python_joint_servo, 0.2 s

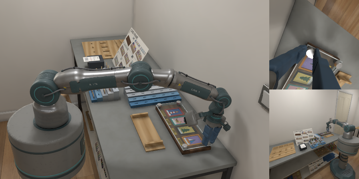R joints 8 75 36 -4 77 -118, 757 -117 45, -14 -5 -99, -92 -37 15, 24. Torso joints 195. Base. Camera 248 -1109 974, 13 84 -52, 99 -13 3
arm.servo_j([0.137, 1.301, 0.636, -0.070, 1.335, -2.067])
arm.gripper.move(0.024)
torso.move(0.195)
base.move(0.000, 0.000, 0.000)

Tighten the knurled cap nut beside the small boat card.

arm.servo_j([0.136, 1.304, 0.634, -0.071, 1.335, -2.066])
arm.gripper.move(0.000)
